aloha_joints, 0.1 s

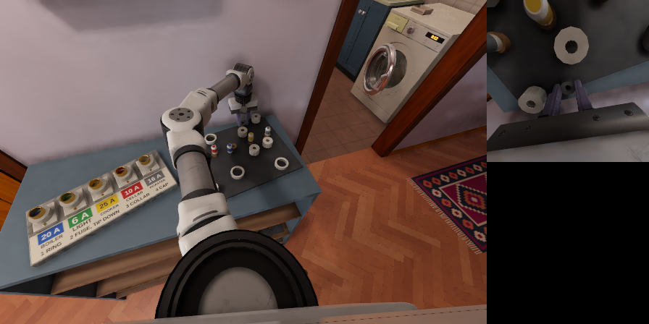R joints -24 88 98 56 88 83 136, 904 -44 827, 0 0 -100, -20 98 0, 26. Torso joints 635. Base. Camera 244 -5 1418, 60 -4 -80, -6 -100 0
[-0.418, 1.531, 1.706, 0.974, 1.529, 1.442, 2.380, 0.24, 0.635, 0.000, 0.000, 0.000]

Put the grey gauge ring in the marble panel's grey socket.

[-0.423, 1.550, 1.696, 0.985, 1.519, 1.460, 2.376, 0.16, 0.635, 0.000, 0.000, 0.000]
